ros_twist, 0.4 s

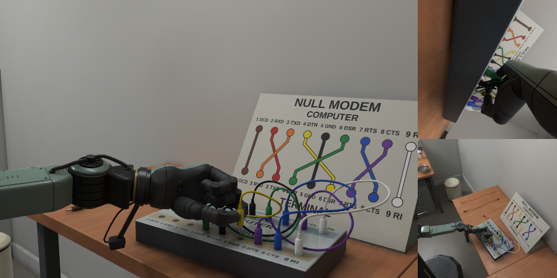R 171 -567 86, -63 -75 -20, 75 -65 8, 0, tips 20 44 129, 25 66 132, 8 54 75, -13 52 66. Base. Camera -465 -399 326, 97 -17 -17, -17 -99 0

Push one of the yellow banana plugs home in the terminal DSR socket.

twist: {linear: {x: 0.004, y: -0.002, z: -0.024}, angular: {x: 0.16, y: -0.04, z: -0.10}}
gripper: {position: 0.000}
thumb: {thumb_x: 0.000, thumb_y: 0.000, thumb_z: 0.000}
index: {index_x: 0.000, index_y: 0.000, index_z: 0.000}
middle: {middle_x: 0.000, middle_y: 0.000, middle_z: 0.000}
ring: {ring_x: 0.000, ring_y: 0.000, ring_z: 0.000}
cmd_vel: {linear: {x: 0.000, y: 0.000}, angular: {z: 0.000}}
